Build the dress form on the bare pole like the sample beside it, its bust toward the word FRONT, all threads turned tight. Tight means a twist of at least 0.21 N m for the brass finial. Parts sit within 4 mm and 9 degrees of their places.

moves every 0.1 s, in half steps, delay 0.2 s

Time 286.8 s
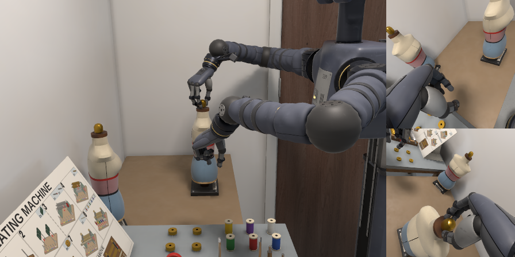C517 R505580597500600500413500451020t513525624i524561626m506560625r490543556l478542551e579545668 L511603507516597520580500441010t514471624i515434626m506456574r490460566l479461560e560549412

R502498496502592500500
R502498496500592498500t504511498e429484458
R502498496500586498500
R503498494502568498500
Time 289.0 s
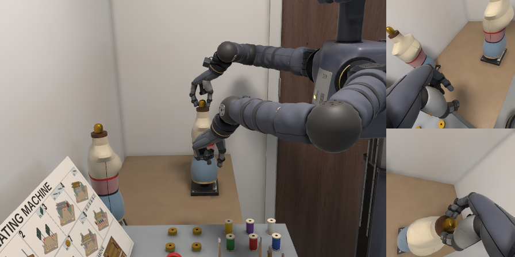C517 R505579596500600500420500560035t515522624i524571626m506572625r490541561l478540555e558541655 L511603507515597520580500441010t514471624i515434626m506456574r490460566l479461560e560549412

R502504502500496500500r500500502
R500502502500482500500r500500502
R500500502500462500500r500500502l501500502
R502500502500434500500r500499501e557498540
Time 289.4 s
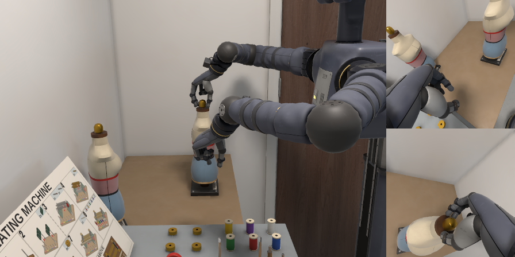C517 R505580597500600500418500558034t515522624i524571626m506571625r490541564l478540558e559542656 L511603507515597520580500441010t514471624i515435626m506456574r490460566l479461560e560549412

R502500502500410500500r500499501
R502500500498398500500
R502500500498398500500
R500500500500402500500
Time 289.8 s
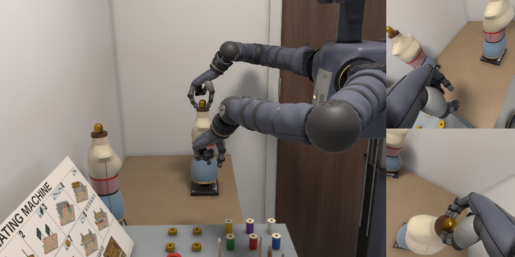C517 R506580597501600501400501507034t515522624i524571626m506571625r490540566l479539559e573543665 L511603507516597520580500441010t514471624i515435626m506456574r490460566l479461560e560549412

R498498500498408502500
R498500500498410500500
R498498502500408500500
R500500500500404500500e466506485
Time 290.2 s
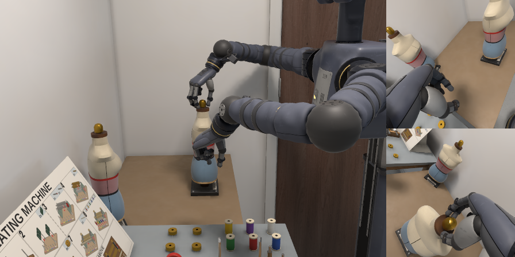C517 R506580597500600501421501439034t515522624i524571626m506571625r490540566l479540559e579545668 L511603507515597520580500441010t514471624i515435626m506456574r490460566l479461560e560549412

R500500500498400500500
R500500500498398500500
R500500498500396500500
R500500498500396502500t500504501i500494500m500495500e422498448
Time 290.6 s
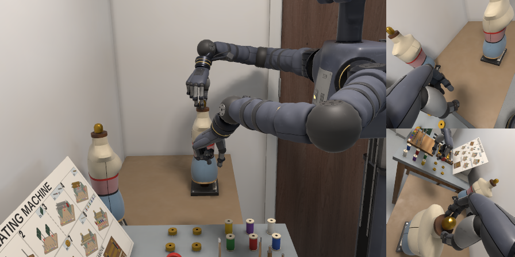C517 R506580597501600500482500402034t515522624i524571626m506571625r490540566l479540559e569547663 L511603507515597520580500441010t514471624i515435626m506456574r490460566l479461560e560549412

R500500500500396500500
R500500500502410500500t500504500i500494500m500495500
R500500498502434500500i500498500m500499500
R500500500502472500500t500505499i499497499m500499500r500500499
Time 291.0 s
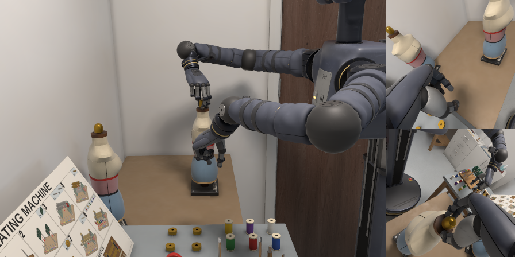C517 R505580597500600499556500417026t515525625i524566626m506567625r490540566l479540559e554547651 L511603507515597520580500441010t514471624i515435626m506456574r490460566l479461560e560549412

R500500502500512500500t501510497i499495498m500497498r500500497l500500498
R502500502500550500500t501509498m500497499e534500533
R502500502500584500500t501509498i499494498m500497499r500500497l501500497
R502498500500602500500t502510498i499493498m500496499r500500497
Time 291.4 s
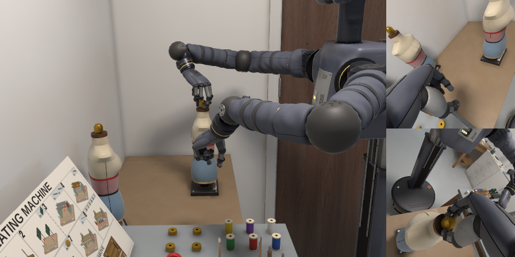C517 R505580597500600500564500423022t514528624i524565625m506565624r490540564l479540558e554548652 L511603507516597520580500441010t514471624i515435626m506456574r490460566l479461560e560549412

R502498500500606500500t502511497i499492498r500500497l501501498e577492556
R500500500500606502500t503513497m500495498r500500497l500500498
R500498500500606502500t503515496i499491498m500494498r500500497l500500498
R500498498500604502500l500500498
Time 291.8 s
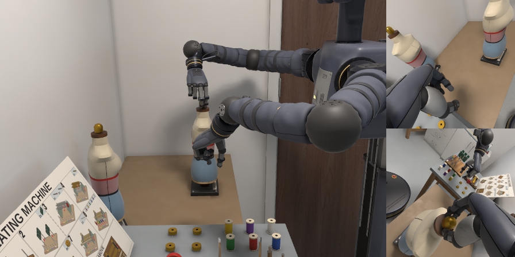C517 R505580597501600501494501400021t514529624i524564625m506565624r490540561l479540556e570547663 L511603507516597520580500441010t514471624i515434626m506456574r490460566l479461560e560549412

R500500498498598500500t504516496i498490498m499493498r500501497l500501498
R500498498498592500500t504515496i498491498m499494498l500501498
R500498498500592500500t504514496i498492497l500501498e506486503
R498500498500594500500t503512497i499494498m500496499r499501499
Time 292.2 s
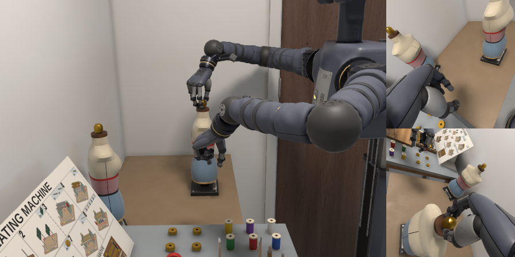C517 R506580597501600500427501432020t514529624i524563626m506564624r490540558l479541553e580545668 L511603507515597520580500441010t514471624i515434626m506456574r490460566l479461560e560549412

R498500498500598500500t503510498i499495498m500497499l500501499
R498500498500602500500t503509498m500498499r499501499
R498500498500606500500r500502499e421486455
R498498498502604500500t503508498i499496499m500498499r500501499
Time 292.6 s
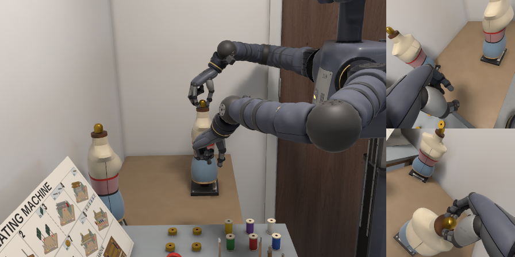C517 R506580597500600500400500497021t514528624i524563625m506564625r490541557l478542551e572543665 L511603508515597520580500441010t514471624i515434626m506456574r490460566l479461560e560549412

R498498500502584498500t501503500i500499500m500499500r500500501
R498498500502556498500t500499500i500501500m500501500r500499501e453480462
R500498500502514498500t500498500i500503500m500502500e489474491
R502500500502474498500t500497500i500504500m500503500
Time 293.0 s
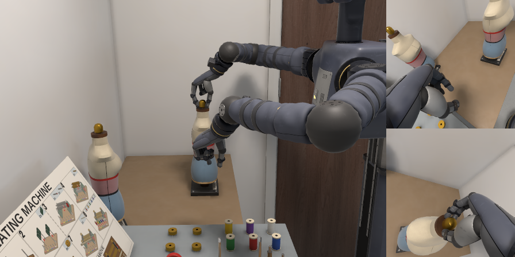C517 R505580597500600499420500560022t514527624i524563625m506565625r490542556l478542551e558540655 L511603507516597520580500441010t514471624i515435626m506456574r490460566l479461560e560549412

R502502502500438498500t500496500i500505500m500504500
R502502502500410498500t501497500i500505500m500504500r500500502l500498503
R502500502500398500500i500504500r500499506l500499503
R502498502500398500500l500499504
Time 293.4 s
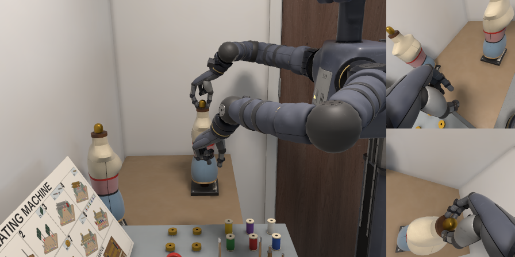C517 R505580597501600500406500535029t514524624i524567625m506568625r490542557l478542551e568540662 L511603507515597520580500441010t514471624i515435626m506456574r490460566l479461560e560549412

R500498500498402500500r500499503
R498500500498404500500r500500502l501498504
R498500500498406500500r500500502
R500500502498408500500l501499503
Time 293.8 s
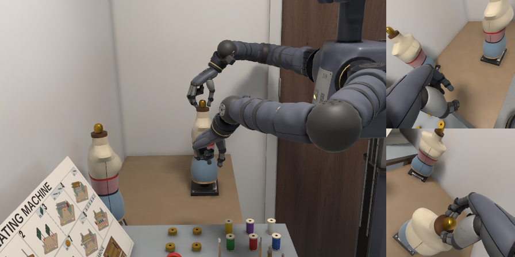C517 R506580597501600501408501462033t515523624i524570625m506570625r490540562l478540555e579543668 L511603507515597520580500441010t514471624i515434626m506456574r490460566l479461560e560549412

R500500502498406500500r500500502e477504491 Le500502500
R500500500500402500500r500500502l500500501
R498500498500396502500l500500501
R498500498500394500500
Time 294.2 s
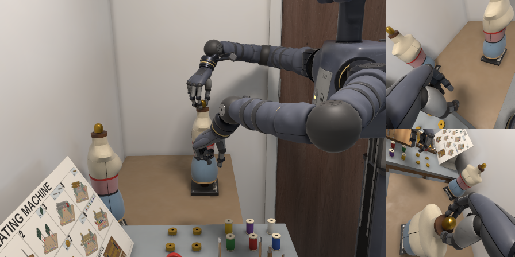C517 R506580597501600501455501411033t515523624i524571625m506570625r490540565l479539559e574544666 L511603508515597520580500441010t514471624i515435626m506456574r490460566l479461560e560549412

R500500500500394500500t500505500i500496500m500496500e424502452
R500500500500394500500
R500498500500402500500t500505500i500496500
R500500498500424500500t500501500
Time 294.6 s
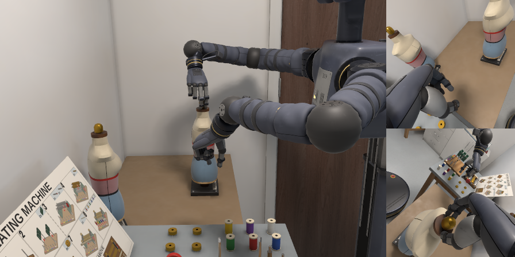C517 R505580597500600500533500405029t515525624i524569625m506569625r490540566l479539560e558546655 L511603507516597520580500441010t514471624i515435626m506456574r490460566l479461560e560549412

R500500500502456500500t501505499i499498500m500499500r500500499
R502500502502500500500t501511497i499495499m500495499r500500497l500500498
R502500502502540500500t502517495i499492498m500493498l501500497e525494525
R502500502500574500500r500500497
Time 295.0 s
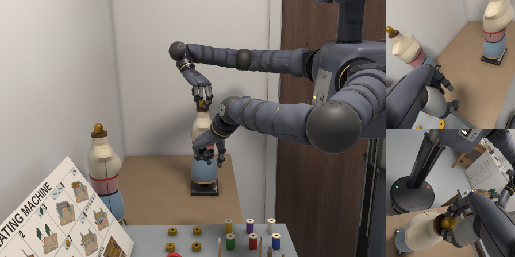C517 R505580597500600500571500430023t515528624i524566625m506566625r490540566l479539560e552546649 L511603507516597520580500441010t514471624i515434626m506456574r490460566l479461560e560549412

R502498500500596500500t503515496i499491498m500495498r500500497l501501497
R502498500500606500500
R502498498500608502500t504515496m500495498r500500497l501501498e578490554
R502498498500606502500t504514496r500500497l500500498
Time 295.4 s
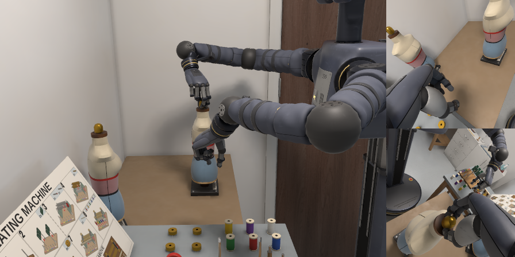C517 R505580597500600501521500402019t513531624i524565625m506563624r490540562l479539556e565546660 L511603508516597520580500441010t514471624i515435626m506456574r490460566l479461560e560549412

R502498498500604502500t504512497i499493498m500496499l500500498
R500498498500600500500t504511497i499494498m500497499r500501497l500500498
R501498496500596502500t504510497m500498499l500501498
R501500496500592502500t504509498i499495499
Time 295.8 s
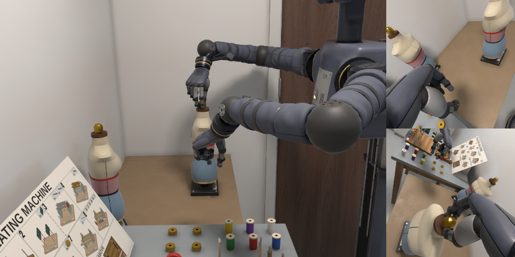C517 R505580597501600501445501417019t514530624i524565625m506563624r490540559l479540553e578544667 L511603508516597520580500441010t514471624i515434626m506456574r490460566l479461560e560549412

R501498496500592502500m500499500r499501499e492488497
R501498496500596500500t504511498m500498500l500501499
R499500496500600500500t504512497r500501499
R499500496502602502500t504510497r500501499e428484462
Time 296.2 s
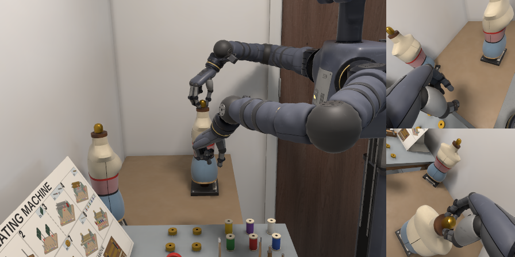C517 R506580597501600500404501472020t514530624i524565625m506563624r490542557l479541552e577542667 L511603508515597520580500441010t514471624i515435626m506456574r490460566l479461560e560549412

R497498496502604502500t505508498i499496499m500499499
R497498496502592500500t502504499i499498499e420482445
R496498498502568500500t500501500i501500500m500499500r500499500
R496498498502542500500t500499500i500502500m500502500e467482474
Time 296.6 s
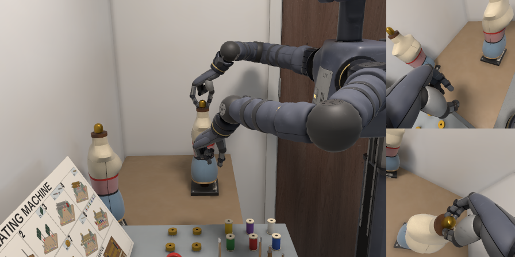C517 R506580597500600499411501545020t514529624i524565625m506563624r490543556l478542551e562538658 L511603508515597520580500441010t514471624i515435626m506456574r490460566l479461560e560549412

Rt501498500i500503500m500503500
Rt502497500i500505500m500504500
Rt502496500i500505500m500505500r500499502l500499501
Rt502496500m500504501r500499506l501497503
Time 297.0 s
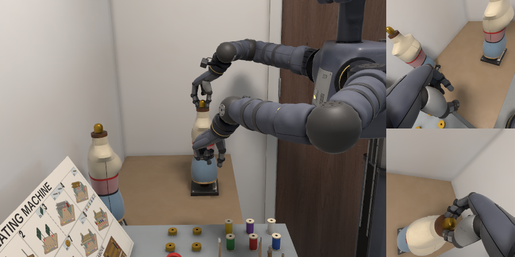C517 R506580597500600500425500567025t513526624i524567625m506565624r490542556l478542551e557536654 L511603507515597520580500441010t514471624i515435626m506456574r490460566l479461560e560549412

Rt501498500m500503501l501498505
R500500500500492500500
R500500500500476500500r500500502l500500502
R502500500500452500500r500500502l500500502
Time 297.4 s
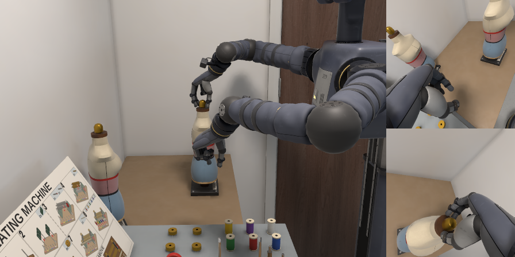C517 R505580597500600500425500566033t515523624i524571625m506570625r490540561l479539555e558536654 L511603507515597520580500441010t514471624i515435626m506456574r490460566l479461560e560549412

R502500500500424500500r500500502
R502500502500408500500r500500502
R502500502498404500500r500500502l500500502e577510544
R500500500498404500500r500500502
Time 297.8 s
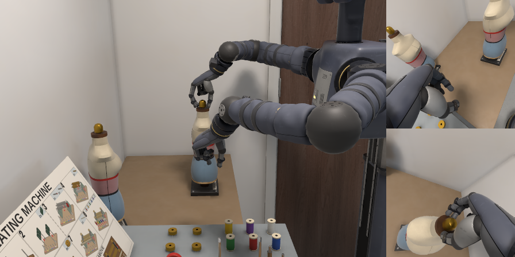C517 R505580597501600501404501528033t515523624i524571625m506570625r490540564l479539557e569539663 L511603507516597520580500441010t514471624i515435626m506456574r490460566l479461560e560549412

R500498500498406502500
R500498500498408502500l501500501
R498500500498410500500
R498500500498410500500
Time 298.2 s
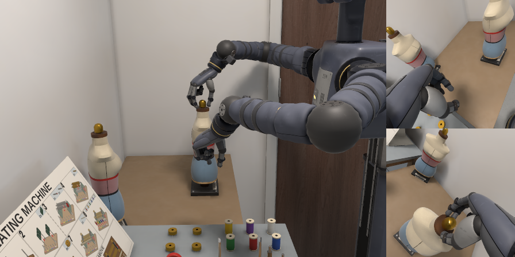C517 R506580597501600501409501458033t515523624i524571625m506570625r490540566l478539559e580541668 L511603507515597520580500441010t514471624i515435626m506456574r490460566l479461560e560549412

R498500500500408500500
R500500500500404502500
R500500498500402500500e443504472 Le500502500
R500500498500402500500t500505500i500495500m500495500
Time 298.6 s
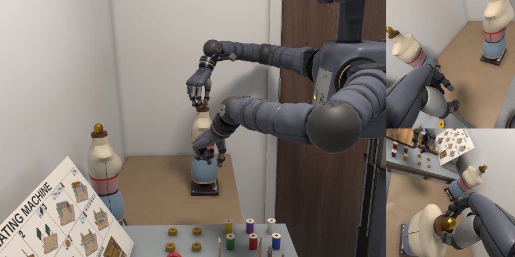C517 R505580597500600501457501410033t515523624i524571625m506570625r490540566l479539559e574544666 L511603507515597520580500441010t514471624i515435626m506456574r490460566l479461560e560549412

R500500498500402500500
R500500500500410500500t500505500i500495500m500495500e433502455
R500500500500432500500t500501500i500499500m500499500
R500500500500462500500t501506499i499497500m500497499r500500499
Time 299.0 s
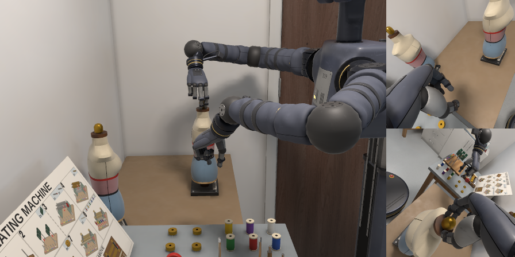C517 R506580597500600500529500404025t515527624i524567625m506566625r490540566l479539559e560544657 L511603507515597520580500441010t514471624i515435626m506456574r490460566l479461560e560549412

R502500500500502500500t501512497i499494499m500494498r500500497l500500498
R502500502502540500500t501514496i499493498
R502500502502574500500t501512497r500500497l501500497e555494541 Le500502500
R502500500500598500500i499493498m500495498r500500497
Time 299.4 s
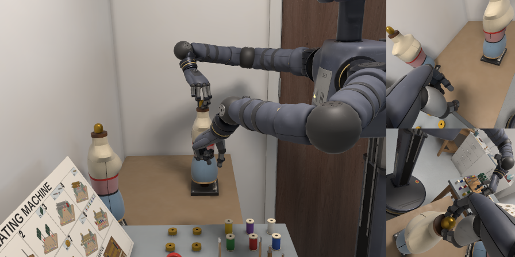C517 R505580597500600500544500410021t514529624i524565626m506563625r490540564l479539558e559545656 L511603507516597520580500441010t514471624i515434626m506456574r490460566l479461560e560549412

R502498500500608502500t503512497r500500497l501501497
R500498500500606502500t504514496i499492498m500494498r500500497
R500498500498598502500r500500497l500500498
R500498498498592502500t504513497i498493498m500495498l500500498e542484518
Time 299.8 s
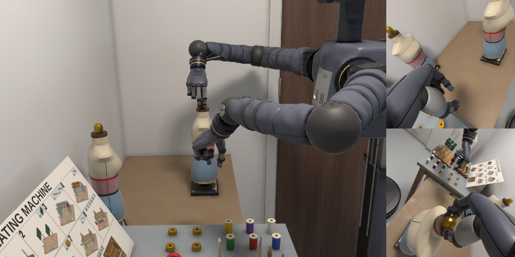C517 R505580597500600501473501404020t513529624i524565625m506563625r490540561l480540555e574543666 L511603507516597520580500441010t514471624i515435626m506456574r490460566l479461560e560550412

R500498498500590500500t503512497r500501497l500500498
R500498498500590500500t503511498i498494499m500496499
R500500498500592500500t503510498m500497499l500501499
R501500496500596500500t503509498i499495499r499501499l500501499
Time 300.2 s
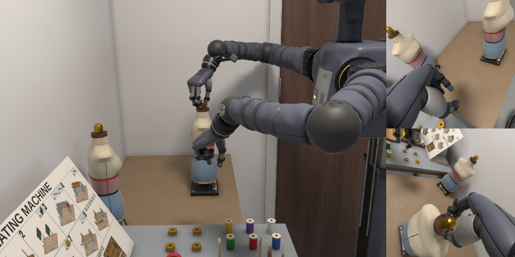C517 R506580597501600500418501443020t514529624i524565625m506563625r491541558l479540552e580541668 L511603508516597520580500441010t514471624i515434626m506456574r490460566l479461560e560550412

R499500496500598500500t503507498i500496499m500498499e443484472
R498500498502602500500t503505499i500497499m500499500r499501500l500501500
R498500498502606498500t504504499i500498499r500501501l500500501e412476444
R499500496502608498500r500500502l500500502
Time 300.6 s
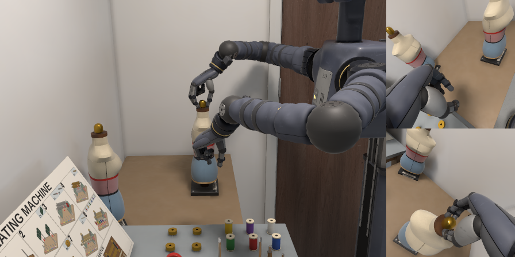C517 R506580597500600499401500512021t514528624i524565626m506563625r490542557l479541551e570538663 L511603508515597520580500441010t514471624i515435626m506456574r490460566l479461560e560549412

R498498498502602500500t502503500i499499500m500499500r500500501e422462431
R498498498502578500500t500501500i500500501m500499500r500500499l500500499e449446445
R500498500502544498500t499500500i500502501m500500499e474454464
R500500500502502498500t500499499i501503500m500502499
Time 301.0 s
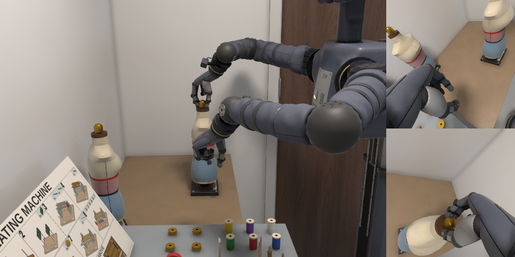C517 R505580597499600499436500577022t514527625i524564625m506564626r490542558l478541553e555530650 L511603507516597520580500441010t514471624i515435626m506456574r490460566l479461560e560550412

R500500500500462498500t500497499i500504499m500503499
R502500502500426498500t500495500i500505500m500505500r500500501l501500501e552504547
R502500502500402500500t501497500i500504500m500506500r500499504l500500502
R502498500500394500500m500504500l501498505
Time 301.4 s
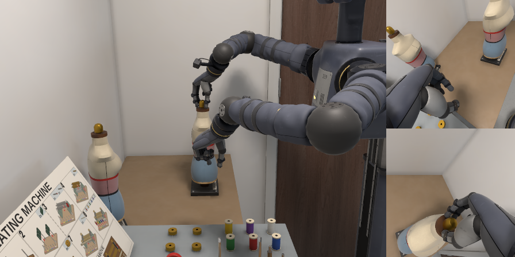C517 R505580597500600500430500571027t514525624i524567625m506567625r490542557l478541552e559528654 L511603507516597520580500441010t514471624i515435626m506456574r490460566l479461560e560550412

R502500500500394500500i500501500m500501500
R500500500500398500500r500498504l500500503
R500500502498404500500l500500503e559516530
R500500502498410500500r500499503l500500502
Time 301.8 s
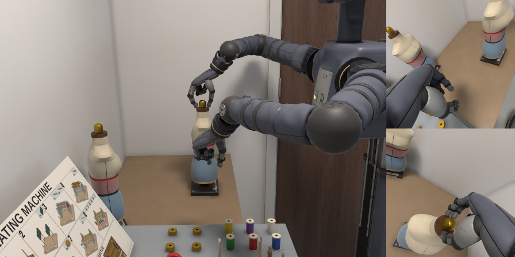C517 R506580597501600501400501501033t514523624i524571626m506571625r490541561l479539556e576535666 L511603507515597520580500441010t514471624i515435626m506456574r490460566l479461560e560550412

R500498500498412502500r500500502l501499502
R500500500498414500500
R498500502500414500500r500501501
R498500500500412500500r500501501l500500501e467516488
